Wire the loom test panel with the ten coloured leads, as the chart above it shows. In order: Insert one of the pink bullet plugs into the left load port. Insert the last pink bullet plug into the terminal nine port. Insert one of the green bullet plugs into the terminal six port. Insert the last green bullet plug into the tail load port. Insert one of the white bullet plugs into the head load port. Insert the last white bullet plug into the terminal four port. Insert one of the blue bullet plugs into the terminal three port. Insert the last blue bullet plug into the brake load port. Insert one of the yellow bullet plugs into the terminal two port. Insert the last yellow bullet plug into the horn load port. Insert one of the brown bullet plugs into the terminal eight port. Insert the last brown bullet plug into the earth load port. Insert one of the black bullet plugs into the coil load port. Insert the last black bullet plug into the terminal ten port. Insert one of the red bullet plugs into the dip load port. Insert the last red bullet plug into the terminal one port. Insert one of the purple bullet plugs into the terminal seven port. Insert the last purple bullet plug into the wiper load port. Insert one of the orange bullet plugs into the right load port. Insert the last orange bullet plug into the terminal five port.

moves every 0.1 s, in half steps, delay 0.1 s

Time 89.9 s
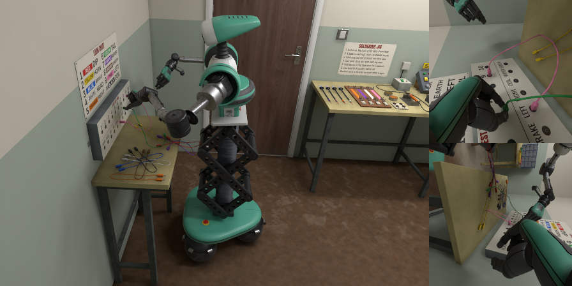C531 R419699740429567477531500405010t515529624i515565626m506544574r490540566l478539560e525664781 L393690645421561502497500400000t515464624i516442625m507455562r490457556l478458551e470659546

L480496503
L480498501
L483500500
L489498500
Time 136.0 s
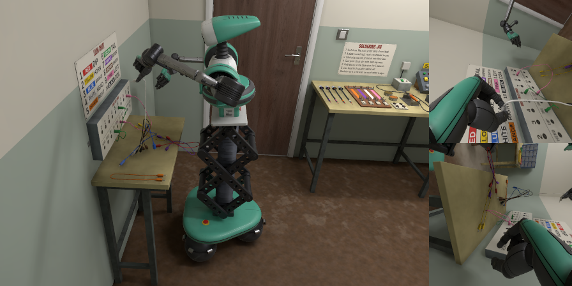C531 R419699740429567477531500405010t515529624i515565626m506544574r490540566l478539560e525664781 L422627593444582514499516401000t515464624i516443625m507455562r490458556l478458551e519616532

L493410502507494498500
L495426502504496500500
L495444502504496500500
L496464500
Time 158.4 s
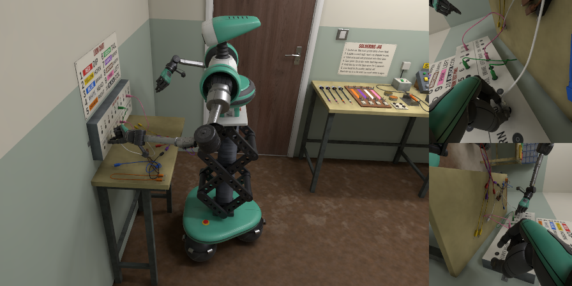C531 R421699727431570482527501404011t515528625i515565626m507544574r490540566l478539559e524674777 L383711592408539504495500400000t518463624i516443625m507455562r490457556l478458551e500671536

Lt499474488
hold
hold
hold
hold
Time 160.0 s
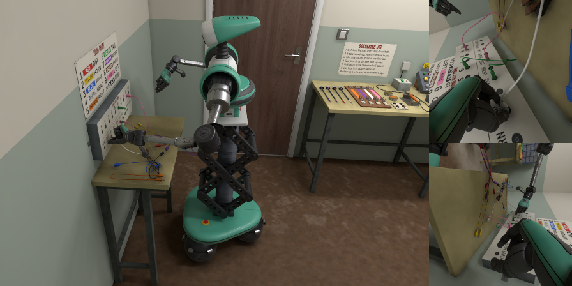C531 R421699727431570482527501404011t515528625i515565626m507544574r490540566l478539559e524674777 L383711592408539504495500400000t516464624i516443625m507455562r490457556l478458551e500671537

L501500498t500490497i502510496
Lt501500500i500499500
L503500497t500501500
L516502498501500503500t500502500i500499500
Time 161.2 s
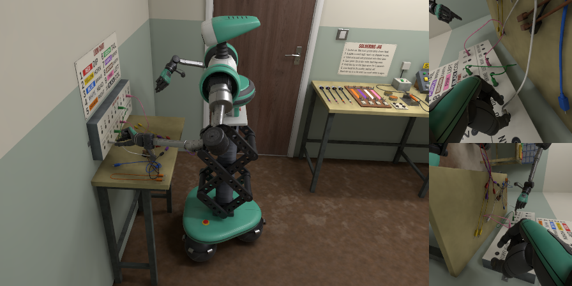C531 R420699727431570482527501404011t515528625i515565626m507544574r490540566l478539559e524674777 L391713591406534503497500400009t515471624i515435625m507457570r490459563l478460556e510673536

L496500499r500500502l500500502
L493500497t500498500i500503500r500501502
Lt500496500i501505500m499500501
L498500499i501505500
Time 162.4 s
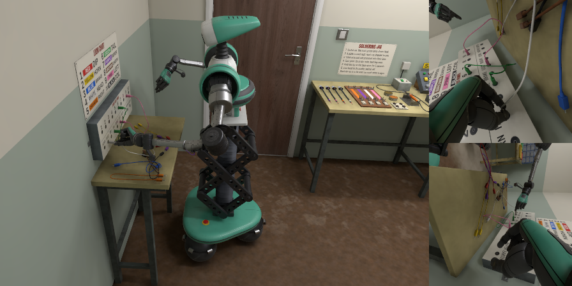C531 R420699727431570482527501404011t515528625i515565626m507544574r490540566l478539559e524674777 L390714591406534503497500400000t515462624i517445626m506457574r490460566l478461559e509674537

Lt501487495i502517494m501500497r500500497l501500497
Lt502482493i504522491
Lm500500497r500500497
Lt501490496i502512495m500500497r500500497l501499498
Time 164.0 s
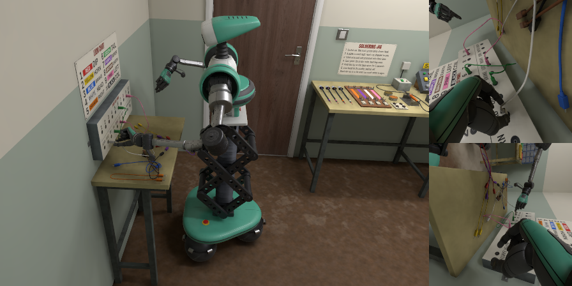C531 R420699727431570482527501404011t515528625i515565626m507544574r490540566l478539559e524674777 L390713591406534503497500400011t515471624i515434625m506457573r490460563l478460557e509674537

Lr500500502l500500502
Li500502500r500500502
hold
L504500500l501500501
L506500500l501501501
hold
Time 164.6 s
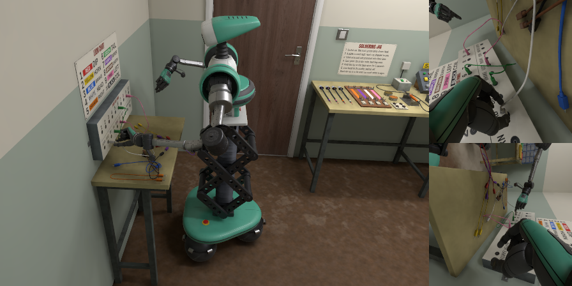C531 R420699727431570482527501404011t515528625i515565626m507544574r490540566l478539559e524674777 L390714591406534503497500400010t515471624i515435625m506456574r490460566l478460559e509674537

hold
hold
L498500499
L496500500t500498500i500501500
Lt500496500i500503500
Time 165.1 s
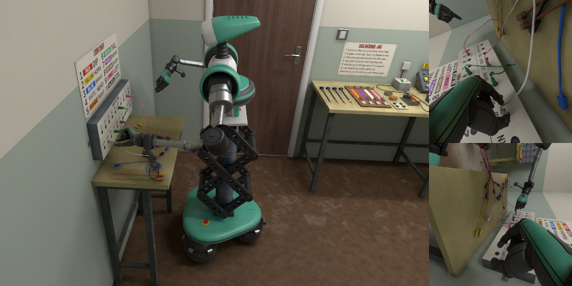C531 R420699727431570482527501404011t515528625i515565626m507544574r490540566l478539559e524674777 L391714591406534503497500400010t515471624i515435625m506456574r490460566l479461560e510674537

Lt500496500
L500500500t500496500i500504500
Lt500496500i500504500
Lt500496500
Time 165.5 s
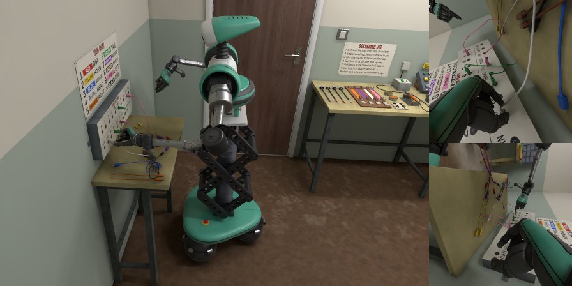C531 R420699727431570482527501404011t515528625i515565626m507544574r490540566l478539559e524674777 L390714591406534503497500400004t515467624i515439625m506456574r490460566l479461560e509674537

Lt500496500i500504500
Lt500496500i501504500
Lt500496500i501504500
Lt500496500i501504500
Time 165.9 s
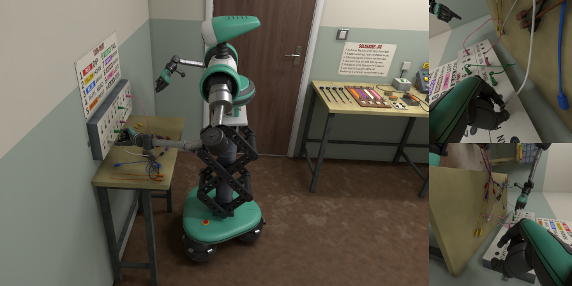C531 R420699727431570482527501404011t515528625i515565626m507544574r490540566l478539559e524674777 L390714591406534503497500400000t515462624i516443625m506456574r490460566l479461560e509674537

Lt500496500i500504500
Lt500501500
Lt501493497i501507497m500500499l500500499
Lt501486495i502513495m500500497r500500497l501500497
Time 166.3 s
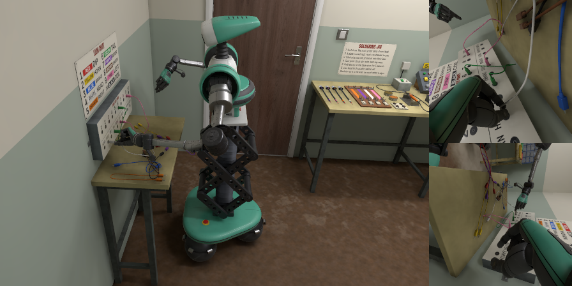C531 R420699727431570482527501404011t515528625i515565626m507544574r490540566l478539559e524674777 L390714591406534503497500400000t515461625i516446626m506456574r490460566l479461560e509674537

hold
Lm500500497r500500497
Lm500500497r500500497l501500497
Lm500500497
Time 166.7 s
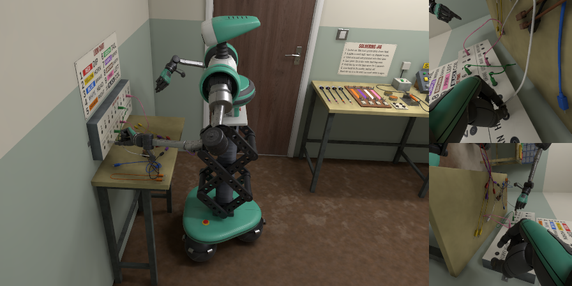C531 R420699727431570482527501404011t515528625i515565626m507544574r490540566l478539559e524674777 L390714591406534503497500400000t516457624i517448625m506456571r490460563l479461557e509674537

Lm500500497r500500497
Lm500500497r500500497l500500498
hold
Li502510496m500500498l500500498
Lt500495498i501505498m500500501r499500501l500500501
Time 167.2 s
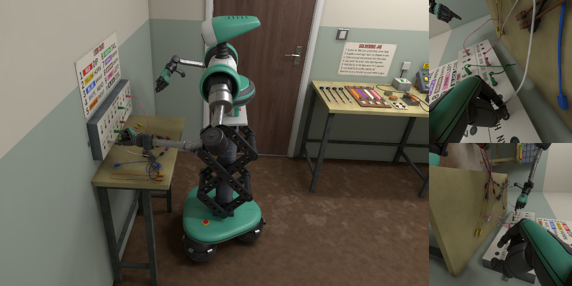C531 R420699727431570482527501404011t515528625i515565626m507544574r490540566l478539559e524674777 L390714591406534503497500400000t516457624i517448625m506456566r491460559l479461553e509674537

Lt500506500i500495500m500499503r500500502l500500503
Lt499513500i498488500m500500506r499499505l500501504
Lt499514501i498487501m500500506r500499505l500499504
Li498489501m500501504r500500504l500499503
Li500496500m500500502r500500502l500499503
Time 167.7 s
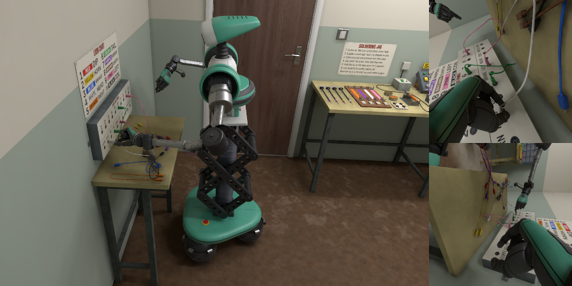C531 R420699727431570482527501404011t515528625i515565626m507544574r490540566l478539559e524674777 L390714591406534503497500400005t515467624i516439625m507456572r490460563l479461557e509674537

Lt500501500m500501501r500500502
Li500501500
hold
hold
L504500500
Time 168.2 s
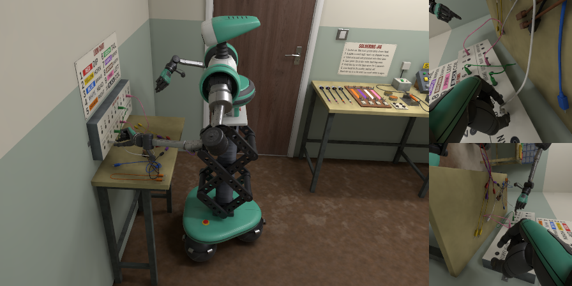C531 R420699727431570482527501404011t515528625i515565626m507544574r490540566l478539559e524674777 L390714591406534503497500400010t515471624i515435626m507457574r490460566l479460560e509674537

L506500500
hold
hold
hold
L498496499
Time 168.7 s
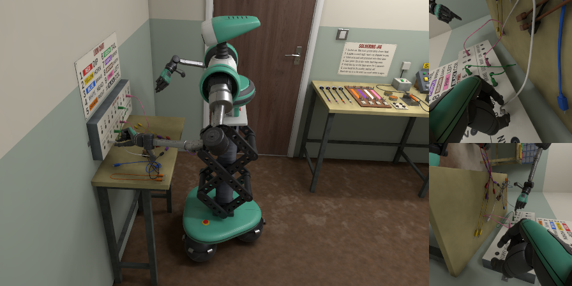C531 R420699727431570482527501404011t515528625i515565626m507544574r490540566l478539559e524674777 L391714591406534503497500400010t515471624i515435626m507457574r490460566l479460560e510674537

L496492500t500497500i500504500
L496494500t500495500i500506500
Li501506500
Lt500495500i501506500
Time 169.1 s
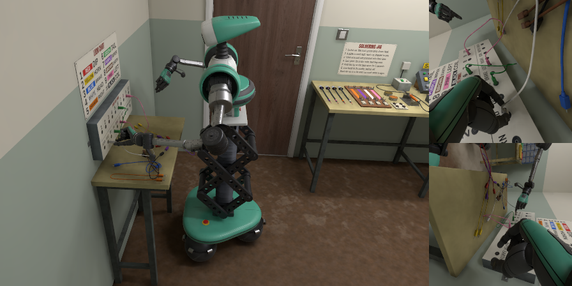C531 R420699727431570482527501404011t515528625i515565626m507544574r490540566l478539559e524674777 L390713591406534503497500400005t515468624i515439626m507457574r490460566l479460560e509673536

Lt500496500i501506500
Lt500496500i501506500
L500498500t500496500i501506499
Lt500495500i500502499
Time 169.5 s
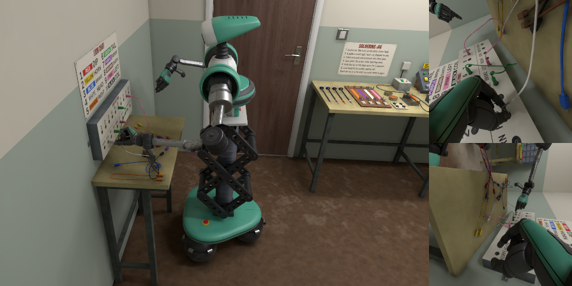C531 R420699727431570482527501404011t515528625i515565626m507544574r490540566l478539559e524674777 L390713591406534503497500400000t515464625i516445626m507457574r490460566l479460560e509673536

Lt500492498i501510497m500500499r500500499l500500499
Lt502484494i503518493m500500497r500500497l500500497
Lt503476489i505527488l501500497
Li504526488m500500497r500500497
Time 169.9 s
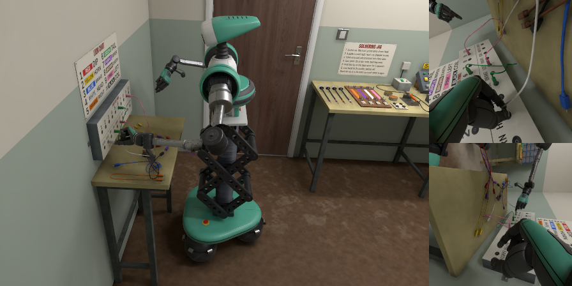C531 R420699727431570482527501404011t515528625i515565626m507544574r490540566l478539559e524674777 L390713591406534503497500400000t515461624i519448626m507457572r490460564l478460558e509673536

Lt503481493i501520491m500500497r500500497l501499498
Lt502490497i501512496m500500497l501500498
Lt502491497i501511496m500500497r500500497l500500498
Lt502490496i502513495m500500497r500500497l500500498
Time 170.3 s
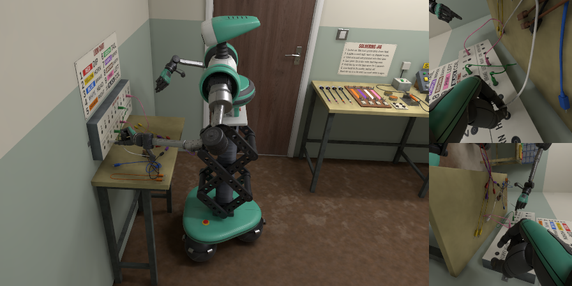C531 R420699727431570482527501404011t515528625i515565626m507544574r490540566l478539559e524674777 L390713591406534503497500400000t514459624i518450625m507457569r490460561l479460555e509673536

Li502512495m500500497l500500498
Lt501489497i501512495m500500497r500499497l500499498
Li499511495m500500497l500499498
Lm500499498
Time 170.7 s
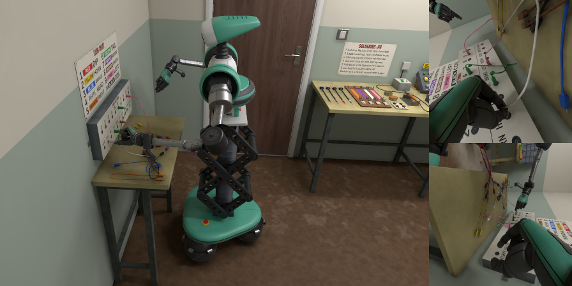C531 R420699727431570482527501404011t515528625i515565626m507544574r490540566l478539559e524674777 L390713591406534503497500400000t514459624i518451625m507457565r490459558l479460553e509673536

Lt502484494i503516493r499499499l500499499
L494498498t503482493i504519492m500498499l500499499
L487500499t503479491i504521490r499499499
L484500498t504477490i505524488r500498499
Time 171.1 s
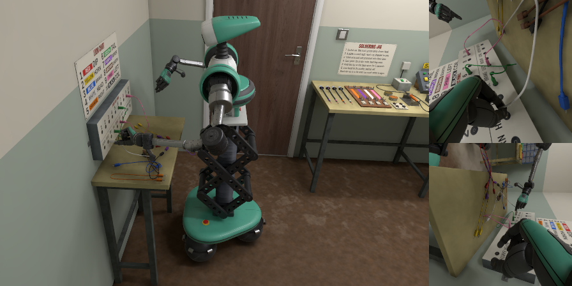C531 R420699727431570482527501404011t515528625i515565626m507544574r490540566l478539559e524674777 L390713591406534503497500400000t514459624i517451625m507455563r490458557l478458551e509673536

L478500496t504473488i505526486
L474500496
L468498494
L464496493
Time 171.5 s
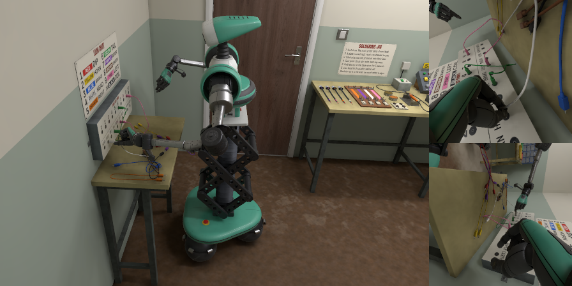C531 R421698727431570482527501404011t515528625i515565626m507544574r490540566l478539559e524674777 L389714591406535503497501400000t514460624i518452624m507455563r490457556l478458551e508674537

L464496495
L468494494
hold
hold
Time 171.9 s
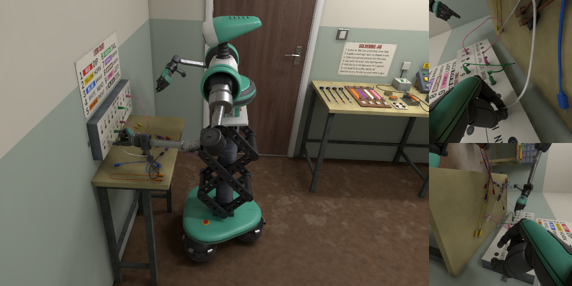C531 R421698727431570482527502404011t515528625i515565626m507544574r490540566l478539559e524674777 L388714591406535504496501400000t513460624i518453624m507455563r490457556l478458551e506675537

hold
R494506489500506494500 L479492494t505474489i504523488
R493510474502514488500 L489492494t503486494i501510495m500501504r500501502l500501501
R492514459503520482500 L498492495t502503499i498489501m500501506r500502507l501501504
R497516447503524480500 L508490497t502511500i497483501m500502509r500502506l501502505
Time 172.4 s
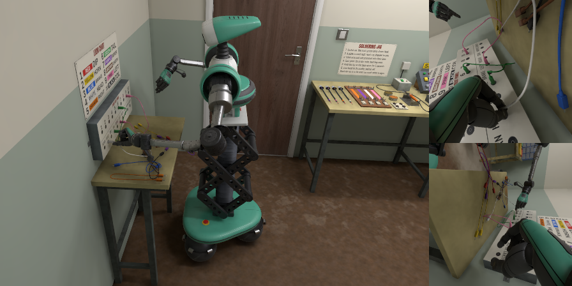C531 R421700724433573486522501402011t515528625i515565626m507544574r490540566l478539559e523672778 L388714591406535503497500400000t513460624i517452625m507455563r490457556l478458551e507674537

R502514443502528477500 L527480497i498482501m500500506l500501504
R504514444500530478500 L549472495t500510501i498485500m500500503r500500502
R503514448499528480500 L566466489501500498500i499495500m500500502r500500502l500500502e560462484
R500514449498526482500 L571460478500502494500t500501500i500501500r500500502e574468492
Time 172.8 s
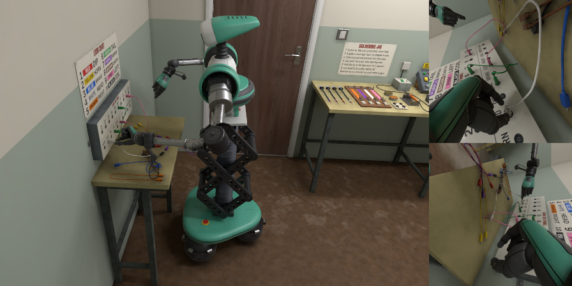C531 R421704714445583501502502400011t515528625i515565626m507544574r490540566l478539559e515663782 L393711590406534503497500400010t515470624i515434625m507456572r490459562l478460556e512670535

R499514446498528484500 L553462450501502487500r500500502e567476498
R501518442496530483500t500502500i500499500 L529468417499500480500m499500502r500500502l500500502e546478498
R499518440496532483500t500506500i500495500 L505476397498500478500e515476493
R498518437495534485500 L487484388498500476500r500501501
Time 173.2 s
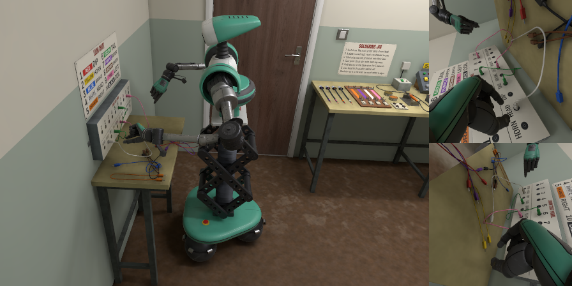C531 R421707702457590510481502402011t515529625i515565626m507544574r490540566l478539559e506673776 L405703579409542503497500400010t515471624i515435625m507457573r490459565l478460558e525664534

R499520435495534490500t500506500i501495500 L479488387499498474500l501501501
R502522434498534495500t500506500i501495500 L479486387499498474500
R503522435501534503500t501507498i501493498 L482488401500498478500
R503520437506534511500t500501500i500499500 L486488420498498482500
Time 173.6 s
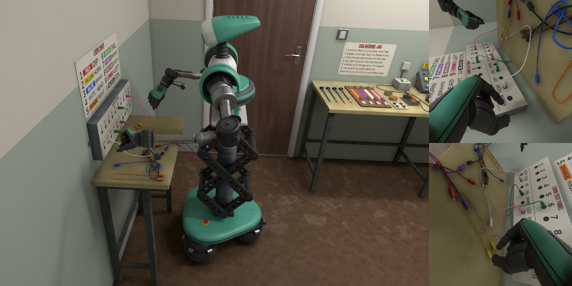C531 R422712689468593517457502410001t515536625i516560626m507544574r490540566l478539559e498687765 L403701555418558503497500400010t515471624i515435625m506457574r490460566l479461560e520658531

R501520441509532516500t500505498i500496498 L489492440499500487500
R500522444513530518500t501515494i502486494m500500498r500500498l500500498 L491494456500500489500
R497524445514528518500t500499500i500501500m500500499r500500499l501500500 L495498474
R494526444514528518500t500499500i500502500m499500500
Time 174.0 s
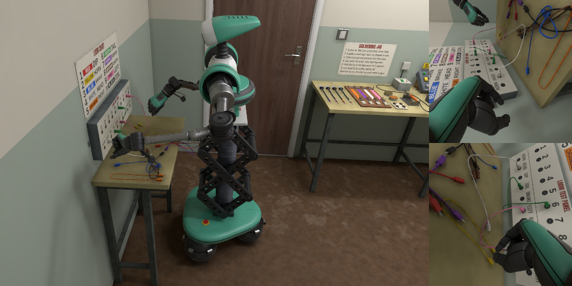C531 R422717676465588531437502422000t515542623i517553624m507544574r490540566l478539559e494699749 L400699541425566503497501400010t515471624i515435625m506457574r490460566l479461560e513652529

R487530444515530516500i500502501m500500499r500501499l501500499
R479534443516530515500t501507498i501494498m500500498r500501498l500500498
R458540452515524512500t502518492i503483492m500500497r500500497l500500497
R437548468512516509500t504528486i505473485m500500497r500500497
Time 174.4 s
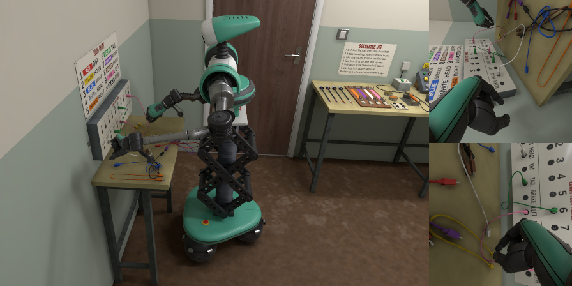C531 R419723664464579549421502438000t515541623i517554624m506544572r490541564l479539558e490706730 L400699540425566503497501400010t515471624i515435625m506457574r490460566l479461560e513651529

R430546486507510505500t503522489i504479489m500500497r500500497l501501498
R436538499t502513494i502488494m500500497r500500497l501501498
R449528504t502504498i501497499m500500497l501501498
R464520505t501496500i500504501r500500498l500500498
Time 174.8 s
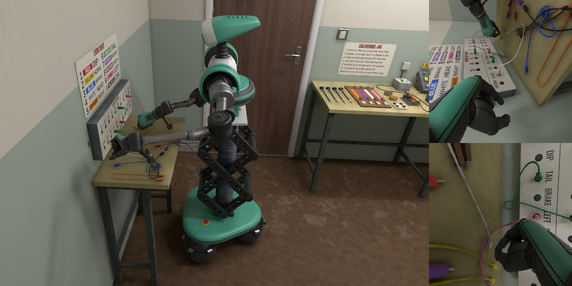C531 R406732660465575557416502446000t515544622i517553623m506544569r490541561l479540555e485705719 L400699540425566502497501400010t515471624i515435625m506457574r490460566l479461560e513651529

R477512504t501494501i500505502m500500499l500500499
Rt500490501i499508502m500500502r500500502l500499502
Rt499487502i498510502m500501504r500499504l500499504
Rm500501504l500499503
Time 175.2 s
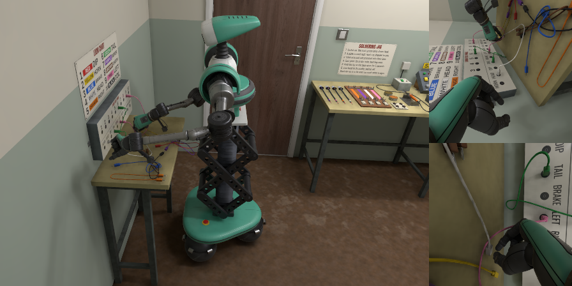C531 R401735660465575556416502445000t515538623i517558625m506544567r490540559l479540554e483704718 L400699540425566502497501400010t515471624i515435625m506457574r490460566l479461560e513651529

Rt500494501i499505500m500501503
Rm500500502r500500502l500500502
Ri500500499m500500502r500500502
hold
Rm500499501r500500502l500500502
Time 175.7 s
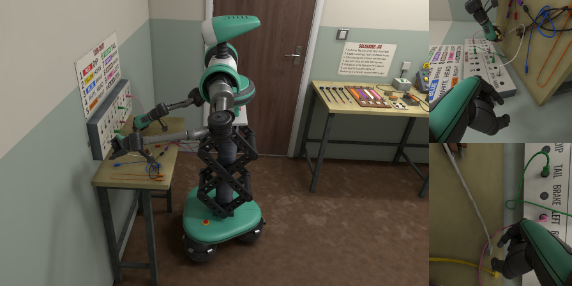C531 R401735660465575556416502445012t515528624i515565625m506545573r490540564l478539558e483704719 L400699540425566502497501400010t515471624i515435625m506457574r490460566l479461560e513651529

Rm500499501
Rt500501500r500501501
Rm500499501
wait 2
R508502495497496501500
R517508489497492503500
R514512492
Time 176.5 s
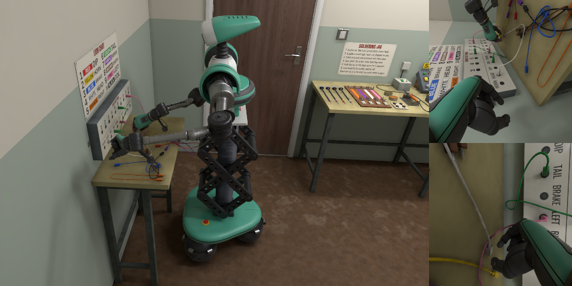C531 R402735660464575555417501444010t515529624i516565625m506543574r490540566l478539560e483704719 L400699540425566502497501400010t515471624i515435625m506457574r490460566l479461560e513651529

R503514497499496502500
R500514500
R500512500
R500506500
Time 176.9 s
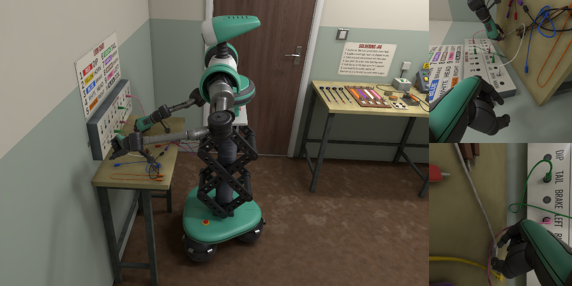C531 R403738659461575553419499442010t515529624i516565625m506543574r490540566l478539560e485705720 L400699540425566502497501400010t515471624i515435625m506457574r490460566l479461560e513651529

hold
Rt500501500
Rt501509498i501491498m500500498r500500499l501500498
Rt502519494i503482494m500500497r500500497l501500497
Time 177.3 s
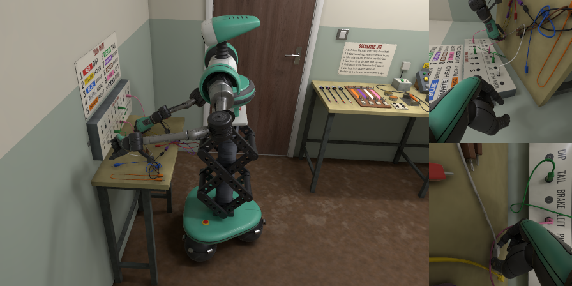C531 R403739659461575553419499441010t515529624i516565625m506543574r490540566l478539560e485705720 L400699540425566502497501400010t515471624i515435625m506457574r490460566l479461560e513651529

Rt503526490i504474490m500500497
Rt502523491m500500497r500500497l501500497
Rm500500497r500500497
Ri500479490m500500497l501500498
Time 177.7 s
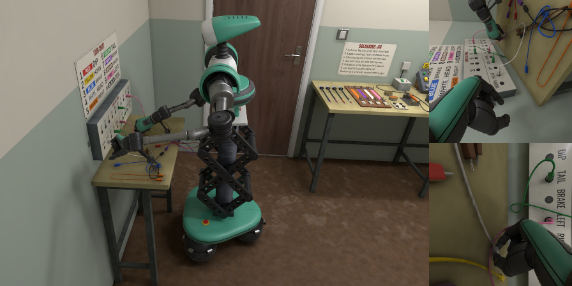C531 R403739659461575553419499442000t514537622i520557624m507543571r491540563l479539557e485705720 L400699540425566502497501400010t515471624i515435625m506457574r490460566l479461560e513651529

Rt506522491i500478490m500500497r499500497l500500498
Rt506519493i499481492m500500497l500500498
Rt506511497i498489496m500500497r500500497l500500498
Rt506509498i499491497m500500497r500501497l500501498
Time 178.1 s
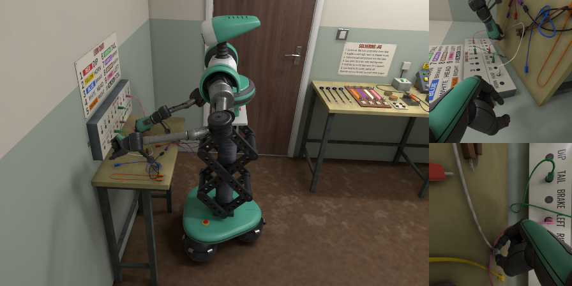C531 R403739659461575553419499442000t510538622i518557624m507544567r490540560l479539554e485705720 L400699540425566502497501400010t515471624i515435625m506457574r490460566l479461560e513651529

Rm500500497l500501498
Rm500501498
Ri502490497m500501498r500501499l500501499
hold
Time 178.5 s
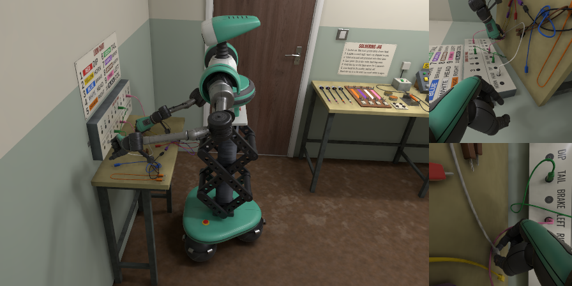C531 R403739659461575553419499442000t512536623i516558625m507544564r490541557l479540552e485705720 L400699540425566502497501400010t515471624i515435625m506457574r490460566l479461560e513651529

R509494499
R524486498i501489496r499502499l500501499
R541474499
R556460500500498500500e514504518
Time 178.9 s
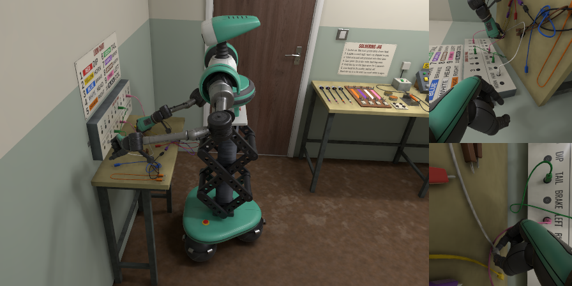C531 R405737659461575553419499441000t512536623i516558625m507545563r490542556l478541551e486706721 L400699540425566502497501400010t515471624i515435625m506457574r490460566l479461560e513651529

R551442502504488501500t504513496i502488496
R531422503507476505500t504516495i502485495
R511410498509468505500t505519493i503483493
R502410488508464507500t505521492i504480491
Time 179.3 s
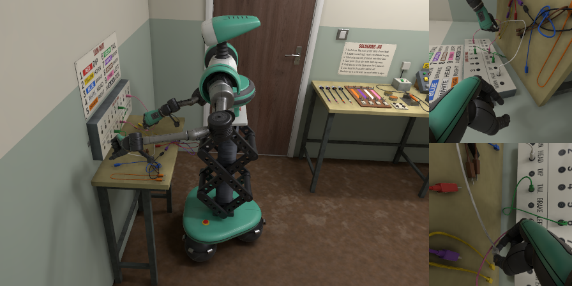C531 R415725659455574550425499434000t512536624i516558625m507545563r490543556l478542551e488705727 L400699540425566503497501400010t515471624i515435625m506457574r490460566l479461560e513651529

R499414468508464507500t505522491i504479490
R503418448507464509500t506525490i504477489
R507422432505466508500t505518494i500484493m500501500
R508428424505466508500t506511497i500491497
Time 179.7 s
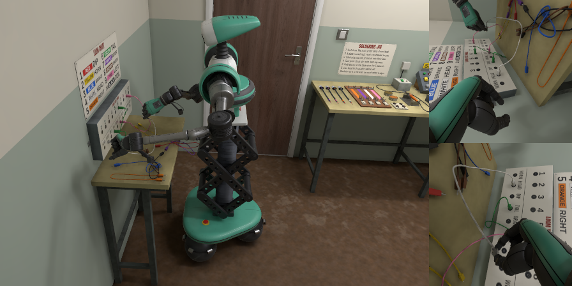C531 R414707652439568540445500417000t511537623i518556625m507545562r490543556l478542551e481702728 L400699540425566502497500400010t515471624i515435625m506457574r490460566l479461560e513651529

R503434420503466508500t507513496i502490496
R499444418503466508500t506516495i502487495
R493458422503464510500t505519493i503483493
R482476429502462511500t504522491i503480491
